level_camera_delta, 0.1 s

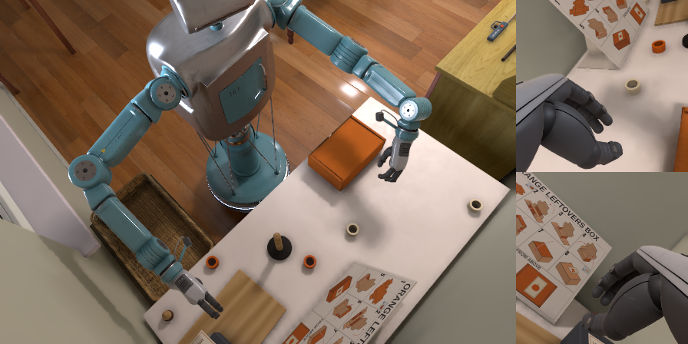R -228 1031 91, 42 82 -38, 58 -57 -58, 22, tips 15 28 124, 21 65 126, 4 65 125. L 286 1083 503, -31 95 3, -4 -4 100, 24, tips 15 -27 124, 21 -66 126, 4 -66 125. Base. Camera 2021, -10 90 43, 99 11 0

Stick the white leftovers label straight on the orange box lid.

R494502494498499498499t500500500i500500500m500500500 L500500500500500500499t500500501i500500500m500499500 B500500500
